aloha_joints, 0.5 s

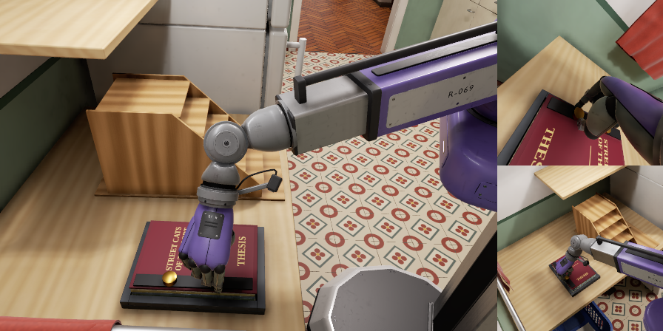R joints -39 78 103 37 -65 -75, 452 466 56, -1 0 -100, -22 98 0, 0, tips 2 34 119, 18 61 122, 7 32 70, -8 28 64, -17 31 57. Torso joints 699. Base. Camera 288 774 576, 29 -73 -62, -92 -40 4
[-0.683, 1.361, 0.103, 0.639, -1.132, -1.317, 0.00, 0.002, 0.034, 0.119, 0.018, 0.061, 0.122, 0.007, 0.032, 0.070, -0.008, 0.028, 0.064, -0.017, 0.031, 0.057, 0.699, 0.000, 0.000, 0.000]

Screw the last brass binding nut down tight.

[-0.710, 1.350, 0.071, 0.549, -0.924, -0.997, 0.00, 0.019, 0.064, 0.105, 0.021, 0.034, 0.111, 0.007, 0.032, 0.070, -0.008, 0.029, 0.064, -0.017, 0.031, 0.058, 0.699, 0.000, 0.000, 0.000]
